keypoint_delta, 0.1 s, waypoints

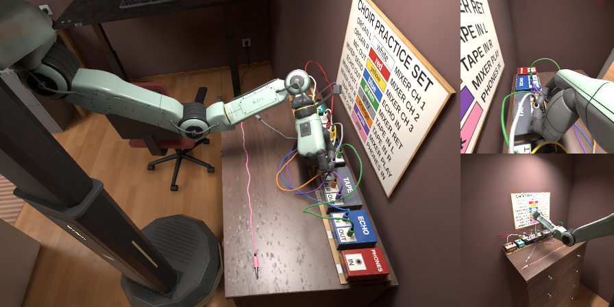R 225 685 510, 52 83 -22, -38 0 -92, 0, tips 22 42 129, 24 69 131, 8 54 75, -14 52 67. Base. Camera 797, -9 76 65, 99 12 0

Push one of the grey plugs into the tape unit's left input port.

R501506500497500496500500504t502512495i502489494m500500500r501500500 B499500500
